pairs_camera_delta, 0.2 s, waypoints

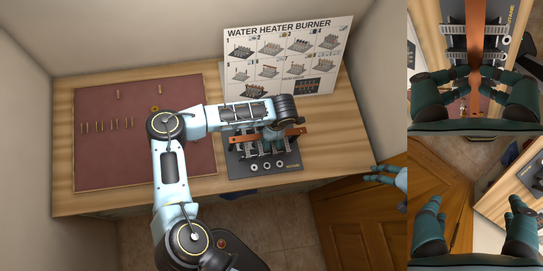R 515 147 830, 0 30 95, -74 -64 20, 112, tips 19 -66 131, 19 66 131, -19 66 131, -19 -66 131. L 204 1 994, 0 31 95, 14 94 -30, 11, tips 19 13 109, 19 -14 109, -19 -14 109, -19 13 109. Base. Camera 1077, 0 -30 -95

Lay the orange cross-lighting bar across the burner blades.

R: position x=+0 y=+0 z=+0 rotation rx=+0.1 ry=+0.0 rz=+0.0 | L: position x=+1 y=+2 z=+6 rotation rx=+0.1 ry=-0.1 rz=-0.2 grip=-11 thumb thumb_x=+0 thumb_y=-6 thumb_z=-4 index index_x=+0 index_y=+9 index_z=-6 middle middle_x=+0 middle_y=+9 middle_z=-6 ring ring_x=+0 ring_y=-9 ring_z=-6 | base forward=+0 left=+0 turn_left=+0.0
